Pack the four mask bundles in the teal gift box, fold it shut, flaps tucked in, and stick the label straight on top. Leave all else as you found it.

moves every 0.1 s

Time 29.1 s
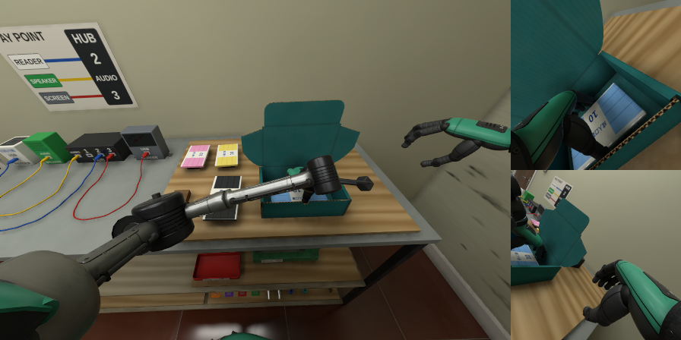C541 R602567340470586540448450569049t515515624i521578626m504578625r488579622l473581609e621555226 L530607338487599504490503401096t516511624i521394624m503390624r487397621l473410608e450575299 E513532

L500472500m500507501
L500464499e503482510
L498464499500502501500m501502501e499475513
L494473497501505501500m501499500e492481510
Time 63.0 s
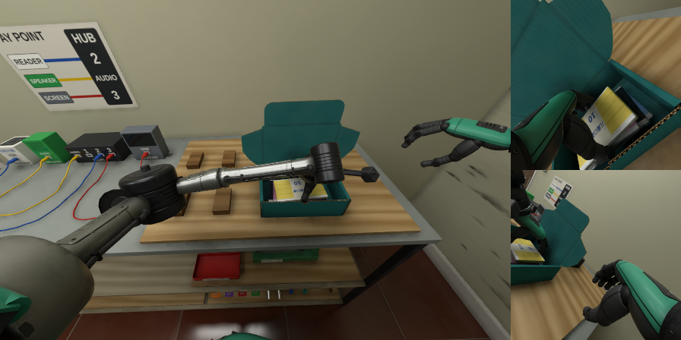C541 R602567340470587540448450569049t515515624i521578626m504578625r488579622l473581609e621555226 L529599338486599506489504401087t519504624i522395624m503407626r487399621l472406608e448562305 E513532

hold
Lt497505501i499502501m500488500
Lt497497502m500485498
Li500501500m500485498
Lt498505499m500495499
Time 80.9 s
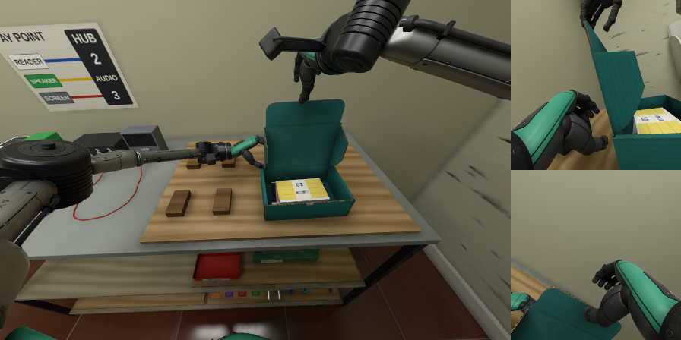C541 R525530358499584554500446584048t515515624i521578625m504578625r488579622l472581609e596527269 L509592365578561486439570462044t515483625i521424625m504424626r487424622l472421609e414546303 E513532

L516512498513512503500
L517512497514512503500
L517513497514512503500
L516513496513512503500
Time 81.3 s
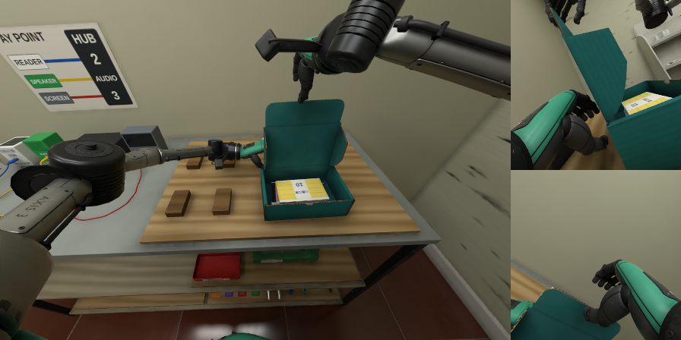C541 R525530358500584555500445584048t515515624i521578625m504578625r488579622l472581609e596527269 L516598364573567485431572488044t515483625i521424625m504424626r487424622l472421609e426549307 E513532

L511509497509508502500
L505503499
hold
hold
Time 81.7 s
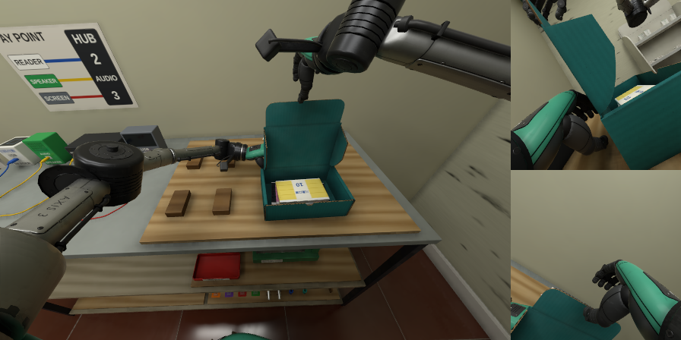C541 R525530358500584555500445584048t515515624i521578625m504578625r488579622l472581609e596527269 L519600363570569485430571499044t515483625i521424625m504424626r487424622l472421609e432551308 E513532

R499516503504498500500 L499499497
R499532506508495500500 L500499495500499500500
R500541505512496500500 L500499494500498501500
R500541502515499501500e509531493 L500498494500498500500
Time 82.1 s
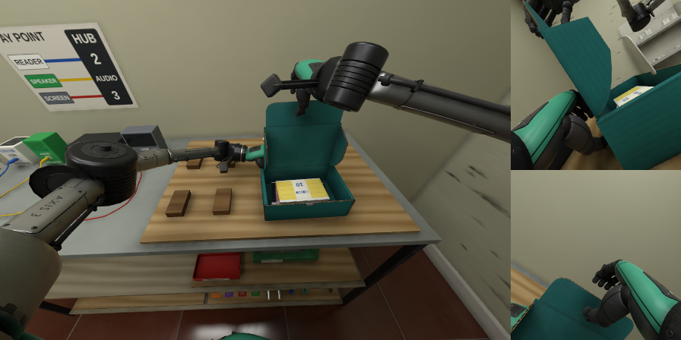C541 R524538360498579561496439579048t515515624i521578625m504578625r487579622l472581609e599535268 L519600362570570486430571498044t515483625i521424625m504424626r487424622l472421609e428550307 E513532

R499535498517500502500 L499499494500498500500
R499527495518500501500 L499499494
R499518493519500501500 L500499496500499500500
R500513493519500501500
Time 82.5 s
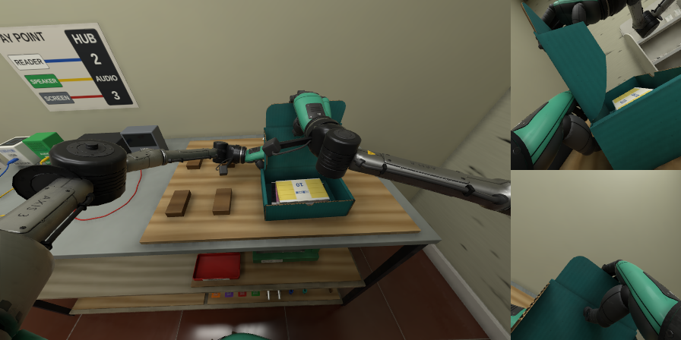C541 R524551360497558581497419558048t515515624i521578625m504578625r487579622l472584609e602548265 L518600360570570488429571496044t515483625i520424625m504424626r487424622l472421609e425549307 E513532

R501514494518500502500t500500501l501496500
R500517496518500502500l501494501e499524494
R500520497516500502500t501500501i500499501l501493501e497522496 Li501500501
R500522498514500502500e495521497 Li502500501
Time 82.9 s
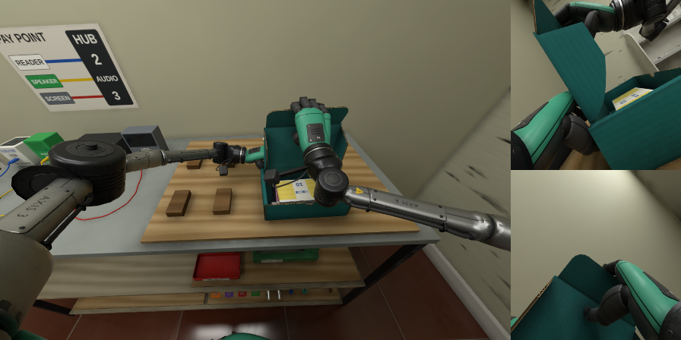C541 R524552358496537593497407537050t515515625i521580625m504578625r487579622l472587608e602556262 L518600360571570488429571496044t515483625i520424625m504424626r487424622l472421609e425549307 E513532

R500521499511500502500l501492501
R500515499508500502500i500497500l500492501 Li502500500
R500509498506500502500l500493501
R501503498l500494501
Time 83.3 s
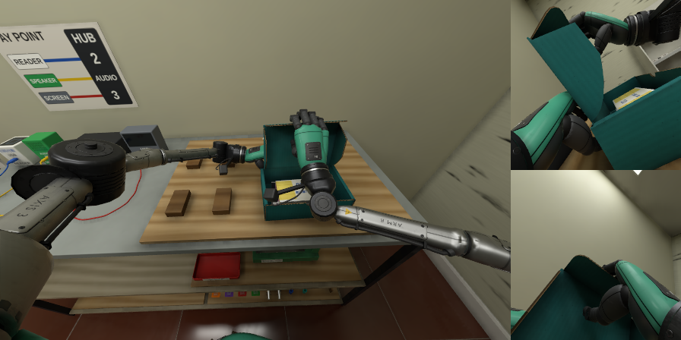C541 R524558355495522597498402522048t515515625i521578626m504578625r487579622l472579609e600562261 L518599360571570488429571496044t515483625i521423626m504424626r487424622l472421609e425549307 E513532

R501486498498500501500
R501468497495500500500i500501500l501497501
R501457488493500500500l500499501e511477499
R502454478493500500500t500500499l500502500e513473497
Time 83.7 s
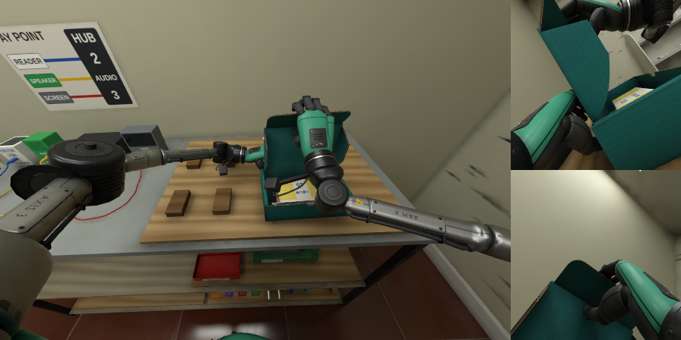C541 R524547353495528596498404528048t515515625i521578626m504578625r487579622l473575610e603557260 L518600359571570488429571496044t515483625i522423626m504424626r487424622l472421609e424549306 E513532

R502452476494500500500l500505499e512474496 L500499499
R501454483495500500500e507476499 Li500501499
R500465504e499481506
R499478523e492488511
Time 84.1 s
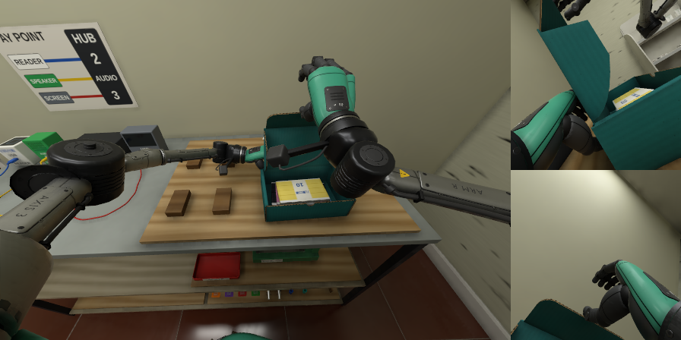C541 R525529347495534594498406534048t515515624i521578626m504578625r487579622l473580609e606547260 L518599359571570488429571496044t515483625i522425625m504424626r487424622l472421609e424549307 E513532

R499490522 Li499500500
Li499500500
hold
hold
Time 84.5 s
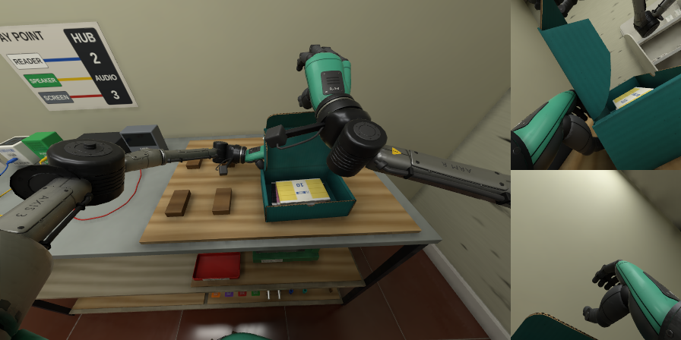C541 R525527352495535594498406534048t515515624i521578626m504578625r487579622l473580609e604545262 L518600359571570488429571496044t515483625i521424625m504424626r487424622l472421609e424548306 E513532

hold
R500506501501499500500
R501511501502498500500
R501513500502499500500
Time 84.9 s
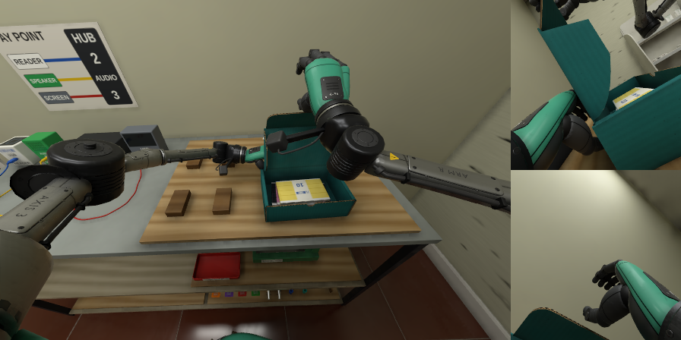C541 R525529353494533594498406533048t515515624i521578626m504578625r487579622l473580609e605547261 L518599359571570488429571496044t515483625i521424625m504424626r487424622l472421609e424549306 E513532

R501512496503500500500
R501514486504500500500
R502518476505500501500
R502519477505500501500e507513488
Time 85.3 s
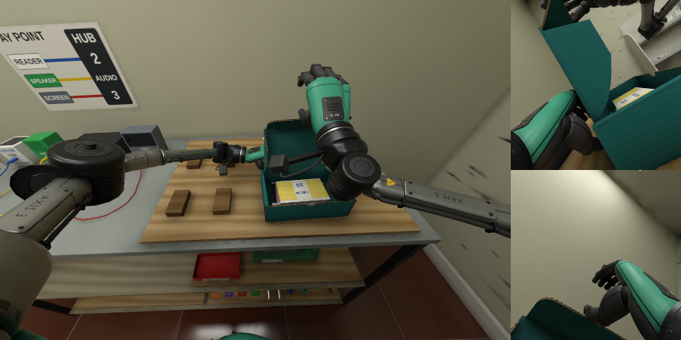C541 R525535347493528596498404527046t515518624i521578626m504578625r487579622l473580609e607552258 L518599359571570488429571496044t515483625i521424625m504424626r487424622l472421609e425549306 E513532

R501519484503500500500t499497501e504509492
R500521490t499496501e502509494
R501523493501500500500t499495501e502510494
R501521494t499494501
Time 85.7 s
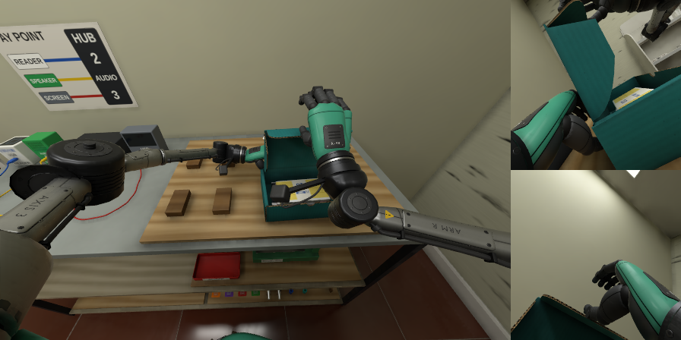C541 R525543341493524597498403524045t515518625i521578626m504578625r487579622l473580609e608556255 L518599359571570488429571496044t515483625i521424625m504424626r487424622l472421609e424548306 E513532

R501517495499500500500t499494500
R501512494492500499500t499494500
R501509494486500499500t499493500
R501506496489500499500
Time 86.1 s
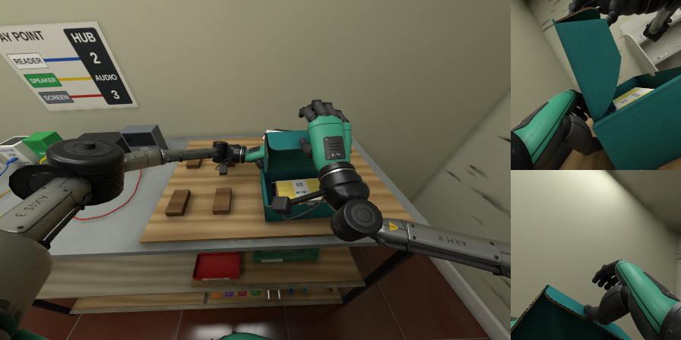C541 R526548339493534594498406534046t516518625i521578626m504578625r487579622l473580609e609556253 L518599359571570488429571496044t515483625i521424625m504424626r487424622l472421609e424548306 E513532

Rt498492500
R500501500
Rt498491500
R500502501498500500500t498491500
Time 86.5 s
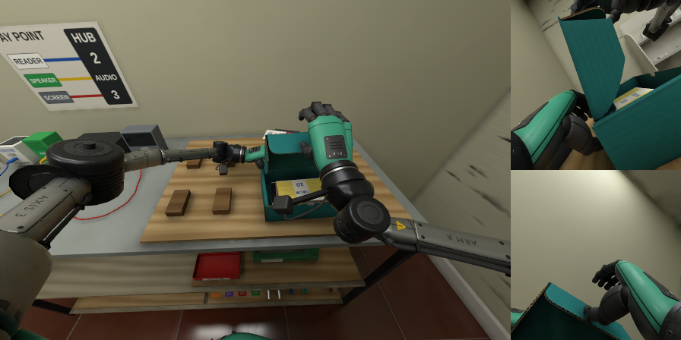C541 R526549338493538592497407537047t515517624i521578626m504578625r487579622l473580609e609556253 L518599359571570488429571496044t515483625i521424625m504424626r487424622l472421609e424548306 E513532

R500504500492501499500t498491500
R500507499485502499500e500489504
R499509497481501499500t498491500e500486505
R499510497481501498500e499487506
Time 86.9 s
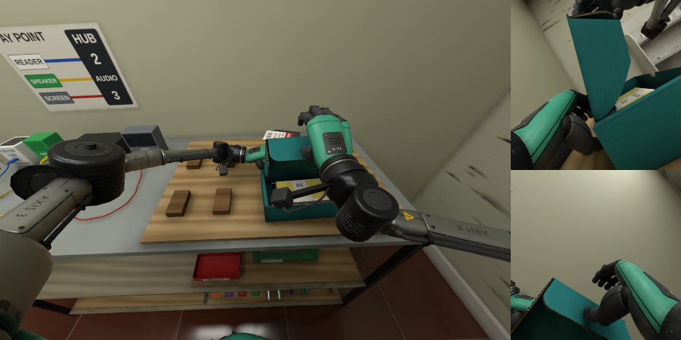C541 R526551337495551586497414551048t515516624i521578626m504578625r487579622l473580609e609552254 L518599360571570488429571496044t515483625i521424625m504424626r487424622l472421609e425549307 E513532

R500511498481501498500e499490506
R500510499481500499500e498488506
R500511499480500499500
R500512498480500498500t500496500
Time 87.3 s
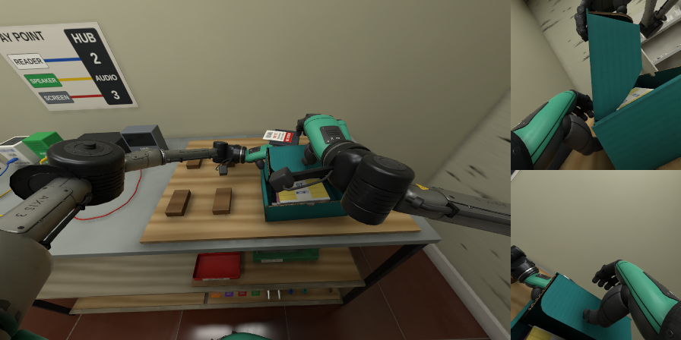C541 R525556335496573568496432573052t514512624i521578626m504578625r487579622l473580609e609547257 L518599359571570488429571496044t515483625i521424625m504424626r487424622l472421609e424549307 E513532

R500513498481500498500
R500514499481500499500t501500500
R501515500482500499500t501501500
R500517501484500499500t501502500
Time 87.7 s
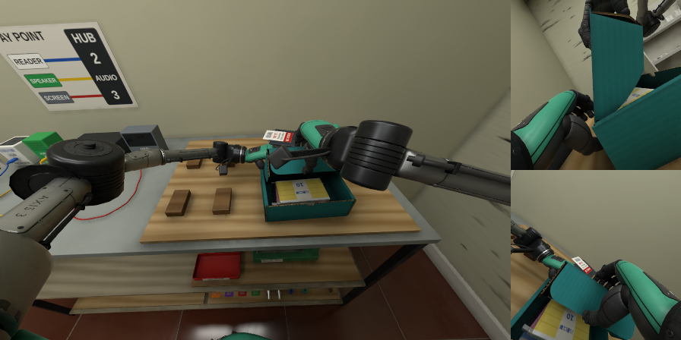C541 R526563334498591541495459591054t514510624i521579626m504579625r487579622l473580609e606545260 L518599359571570488429571496044t515483625i521424625m504424626r487424622l472421609e424548306 E513532

R500521501488500499500i500498500r500499500l499499500e496500504
R500525501493500500500t501510499i500494499m500497499r500494500l499494500e498504501
R500525499
R500525498502500500500t501509500i500496500m500498500r500499500
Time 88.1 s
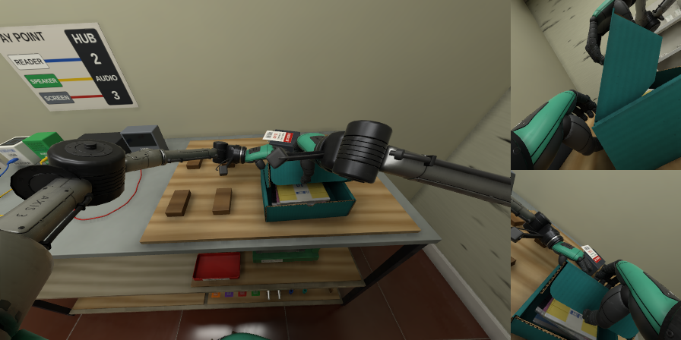C541 R526573333499595530495470595050t515512624i521576625m504577624r487575622l472576609e605546261 L518599359571570488429571496044t515483625i521424625m504424626r487424622l472421609e424549307 E513532

R500521497504500500500r500499500
R500519496504500501500t501507500
R500518494504500501500
R501517493503500500500
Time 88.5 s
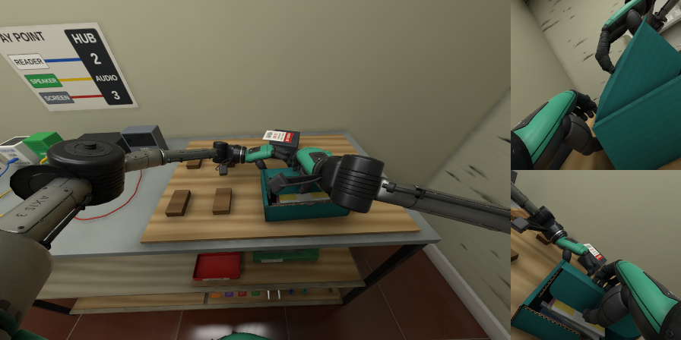C541 R526580332498593536495464593050t515512624i521576626m504577625r487575622l472575609e607551258 L518599359571570488429571496044t515483625i521424625m504424626r487424622l472421609e424549307 E513532

R500511496t500505499i500498499
Rt500503500i500499500m500500501r500499500
Rt500503500i500501500
Ri500500501m500499500
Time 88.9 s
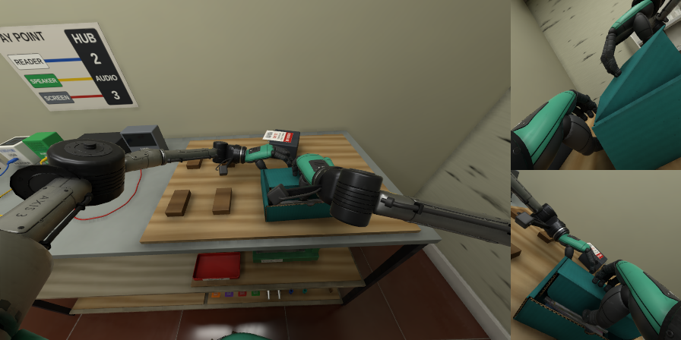C541 R526582330499593537495463593052t515510624i521576625m504578625r487574622l472575609e607552257 L518599359571570488429571496044t515483625i521424625m504424626r487424622l472421609e424549307 E513532

R500502501t500508500i500499500
Rt500510499i500497499
R500502500t500507500i500498500
R501502497496500500500t500502500i500499500m500499500 L500500502
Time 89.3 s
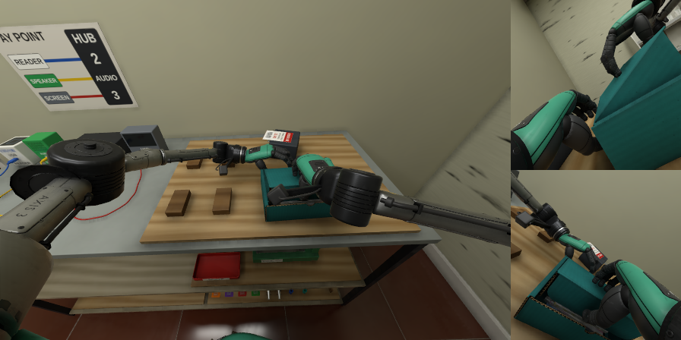C541 R526582330499593537495463593053t515511624i521577625m504579625r487574622l472575609e607552257 L518599359571570488429571496044t515483625i521424625m504424626r487424622l472421609e424549307 E513532

R502502494492499500500t500498500i500501500m500501500r500501500l500501500
R502501494492499500500t500498500i500501500r500501500l500502500 L500500502
R502501495493500500500t500499500i500501500m500501500r500501500l500503500e500493502 L499499502
R501502495493500499500t500499500i500501500r500502500l500503500 L498497502
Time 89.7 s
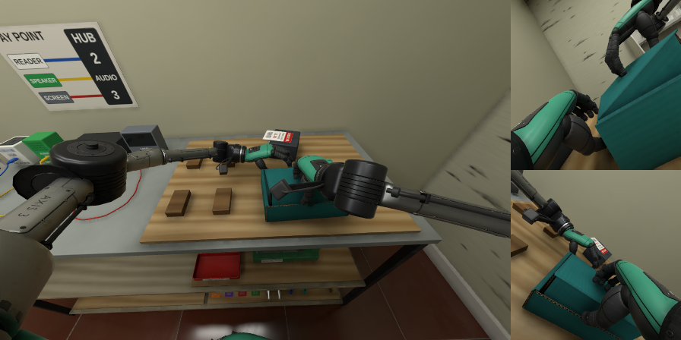C541 R526583328498596528494471596059t515507624i521580626m504582626r487576622l472576609e608550257 L518599360571570488429571496044t515483625i521424625m504424626r487424622l472421609e425549307 E513532

R500503495494500499500t500495500i500506500m500505500r500507500l500506500 L497494502
R500505495496500500500t500493500i500513500m500509500r500515500l500515499 L495492502
R500507494t500496500i500513499m500509499l500514499 L495490502
R500510494t500499500i500507499m500507499 L494488501
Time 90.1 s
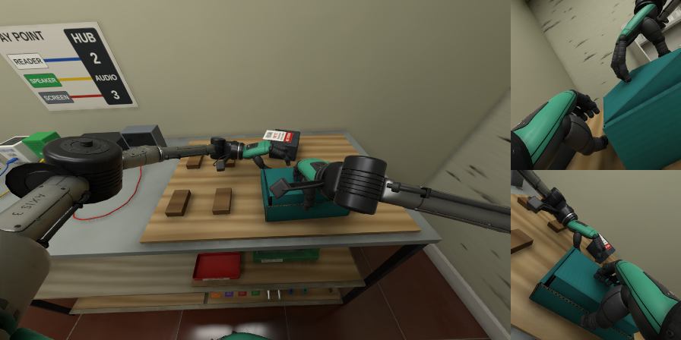C541 R526585325499598522493478597077t515501624i521593625m504592625r487590622l472592608e608550257 L517596361571570488429571496044t515483625i521424625m504424626r487424622l472421609e424547307 E513532

R500512495501501500500i500499500 L493488501
R500513497502501500500 L493489502
R500513498504500500500m500499501 L494488502
R500512498504499501500i500497500m500498501 L494488502
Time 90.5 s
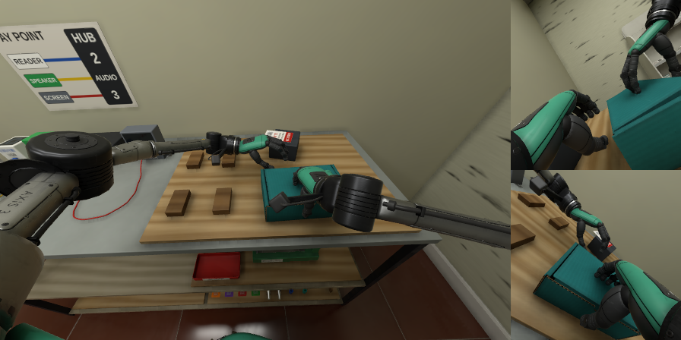C541 R527590324499597525494475597078t515502624i521593625m504596625r487592622l473592608e608553256 L514591362571570488429571496044t515483625i521424625m504424626r487424622l472421609e421544306 E513532

R500509499m500497501 L494489502e497491500
R500505499501500500500m500496500 L496493501
Rm500495501
Rm500494501
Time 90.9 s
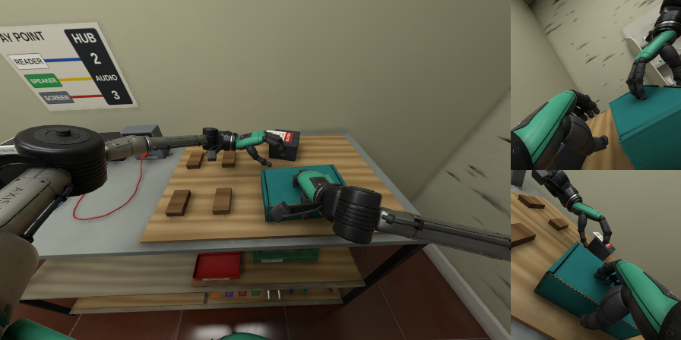C541 R527591324499596529494471596078t515502624i521592625m504596625r487592622l473592608e609554255 L512588363571570488429571496044t515483625i521424625m504424626r487424622l472421609e420542306 E513532

R500504500i500498501m500493501
Rm500492501
Rm500492501
R504497499499496501500m500491500 L491496504501498500500t500494500i500504501m500506500r500506500l500504500
R511483498500490502500m500490500 L474488510504495501500
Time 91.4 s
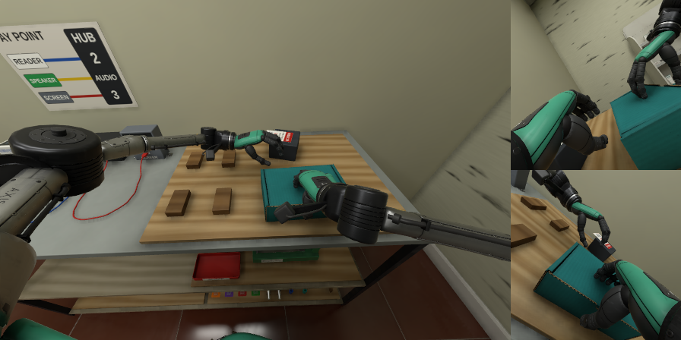C541 R528590323497596529490471595074t515502624i521590626m504589625r487592622l473592608e610554253 L509587363571570490429571496038t515480625i521426626m504427626r487427622l472423609e419541305 E513532

R517474504501485502500 L459484513506493501500i500504500m500506499r500506500l500504500
R520474515502483502500i500501500m500502500e520478474 L453487514507492500500t500495500i500506500m500504500r500504500l500505500
R521480525503483503500m500505500e514481480 L451492516507492500500t500496499i500503499m500501499l500505500
R521484531503483503500 L451494518507492501500t501487497i500507498m500504499
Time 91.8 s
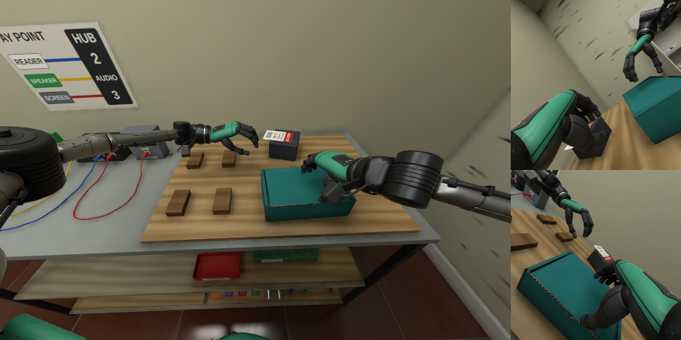C541 R536580331487595530468467589074t515502624i521591626m504590625r487592622l473592608e617546244 L489582371570571506429571495027t515474624i521432625m504432625r487432622l472429609e407538300 E513532

R520488534503483503500 L452494518507492501500t500498500i500502500m500501500
R518489534504483503500m500501500 L452492517507492500500t500493499i500504500m500502500
R518490534504483503500 L452491516506492500500t499505501i500498501m500499501
R518489535504483503500 L452491516506492501500e488496490
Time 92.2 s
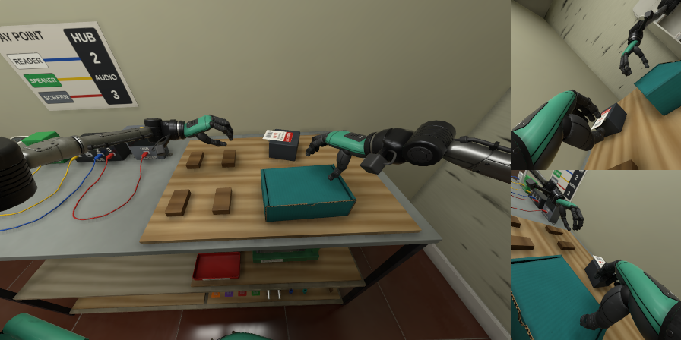C541 R542576343478593530450463579075t515502624i521591626m504591625r487592622l473592608e618542244 L471579378569570520430571493019t515469623i521435625m504433625r487432622l472430609e398538294 E513532

R517489536504483504500 L452490516507492501500e490494492
R516490535504483504500 L453490517507492501500e491499491
R517492534505483503500 L453490517506492501500e493502493
R517491535505483503500 L453490517506492501500e496501496
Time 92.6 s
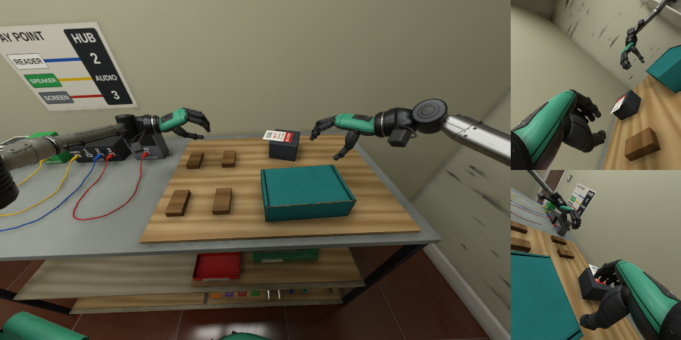C541 R551571360465589528433455559075t515502624i521591626m504591625r487592622l473592608e611547254 L447574387564568536429570492026t515473624i521433625m504433626r487432622l472430609e395537291 E513532

R517492532504484503500 L456491515506493500500e499502498
R516492528504486502500 L460493514506493500500e501502501
R515493525504488501500 L464494512505493501500
R510495516503492501500 L477495508504496501500
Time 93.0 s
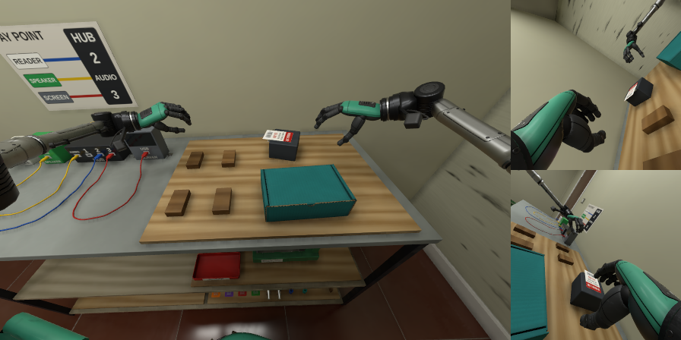C541 R556568372456587524424450542075t515502624i521591626m504591625r487592622l473592608e596547269 L430571393559565548430570490026t515473624i521433625m504433626r487432622l472430609e394538290 E513532

hold
L500500500
hold
R501500500
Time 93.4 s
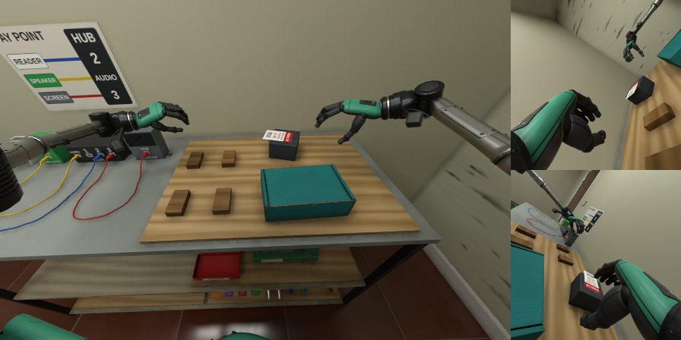C541 R557568372456587524424450541075t515502624i521591626m504591625r487592622l473592608e593546271 L430571393559565549430571491026t515473624i521433625m504433626r487432622l472430609e395538291 E513532

hold
B500501498
L500499500 B500503488
B501507472
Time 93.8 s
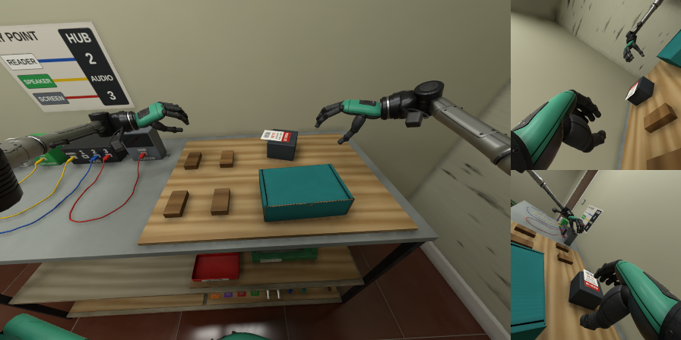C541 R557568372456587524424450541075t515502624i521591626m504591625r487592622l473592608e593546272 L430571393559565549430571491026t515473624i521433625m504433626r487432622l472430609e395538290 E514532

B501511457
B502514445
B502517436
B502518430
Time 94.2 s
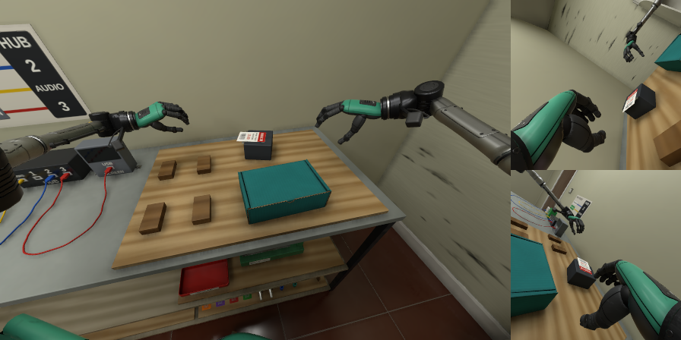C541 R557568372456587524424450541075t515502624i521591626m504591625r487592622l473592608e592546274 L430571393559565549430570491026t515473624i521433625m504433626r487432622l472430609e394538288 E513532

B502518430
B502517434
B502515442
B502512453
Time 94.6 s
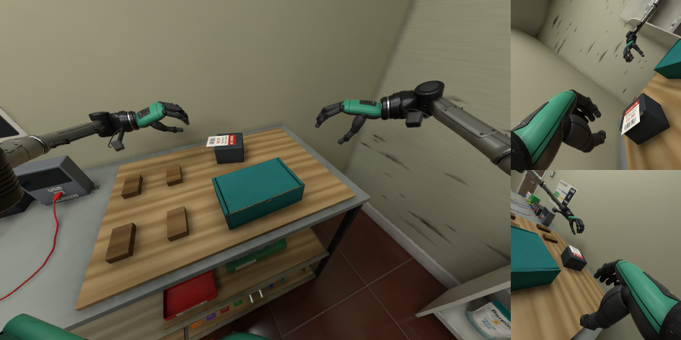C541 R557568372456587524424450541075t515502624i521591626m504591625r487592622l473592608e593546271 L430571393559565548430570491026t515473624i521433625m504433626r487432622l472430609e395538291 E513532

B501508468
B500504484
hold
hold
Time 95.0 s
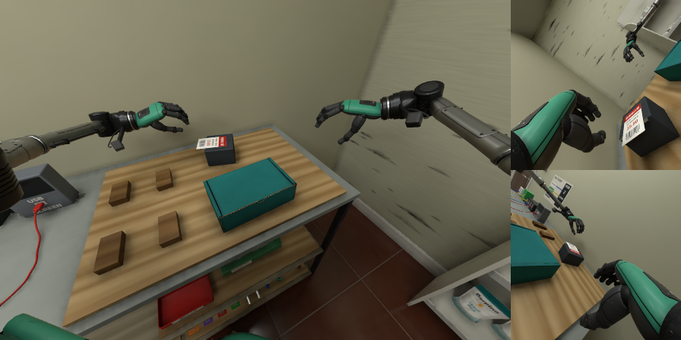C541 R557568372456587524424450541075t515502624i521591626m504591625r487592622l473592608e593546271 L430571393559565549430570491026t515473624i521433625m504433626r487432622l472430609e395538291 E513532

hold
hold
L502514500
L505528499
L506534499
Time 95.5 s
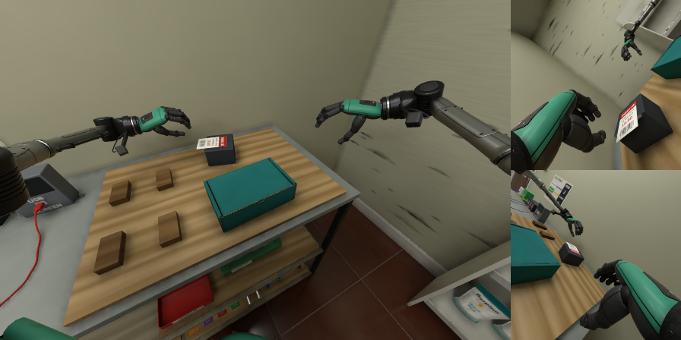C541 R557568372456587524424450541075t515502624i521591626m504591625r487592622l473592608e593546271 L430575393559565549430570491026t515473624i521433625m504433626r487432622l472430609e396541292 E513532

L507533500
L508530500
L510525500
L513515501500499500500
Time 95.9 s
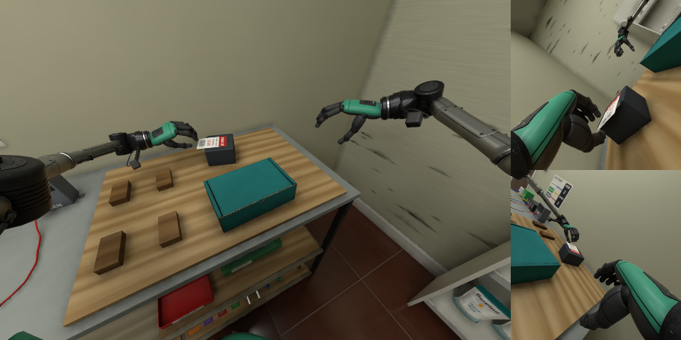C541 R557568372456587524424450541075t515502624i521591626m504591625r487592622l473592608e593546271 L434590393559565548430571491026t515473624i521433625m504433626r487432622l472430609e400547294 E513532

L516506502
L517501502
L515499501
L509499501
